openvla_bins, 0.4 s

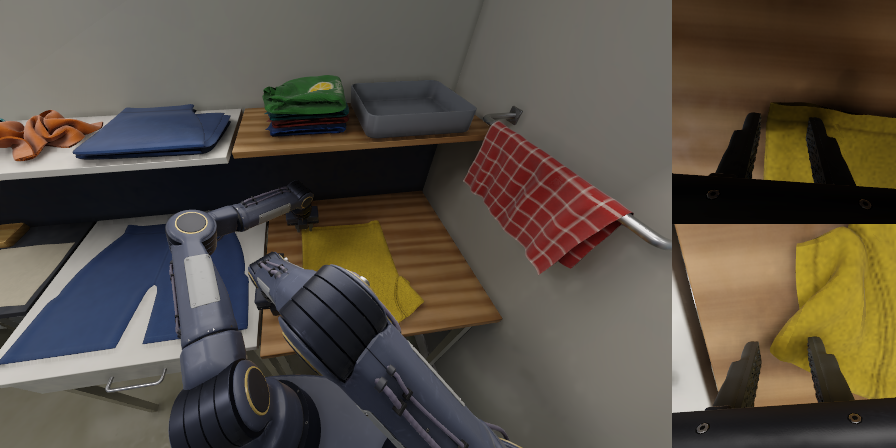R -152 252 707, -1 66 75, 99 -9 9, 37. L -122 17 938, -4 48 88, 99 -9 9, 36. Base. Head 14 46. Camera 1469, 0 -70 -72

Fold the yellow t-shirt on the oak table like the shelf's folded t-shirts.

128 131 131 128 128 128 85 127 131 131 128 128 128 83 128 128 128 128 128
